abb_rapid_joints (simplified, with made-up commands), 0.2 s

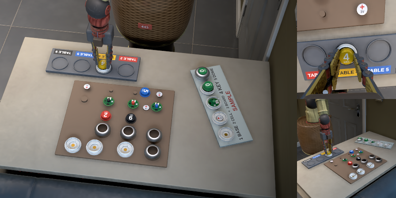R joints 15 12 40 104 0 23 -16, 469 -115 60, -1 0 -100, 2 -100 0, 33. Torso joints 252. Base. Camera 1612 243 1426, -59 -9 -80, -18 98 2
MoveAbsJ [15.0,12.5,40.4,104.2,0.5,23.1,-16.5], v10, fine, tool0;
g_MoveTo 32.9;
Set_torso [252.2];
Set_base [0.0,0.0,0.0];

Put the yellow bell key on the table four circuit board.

g_MoveTo 69.4;
Set_base [0.2,0.0,0.0];
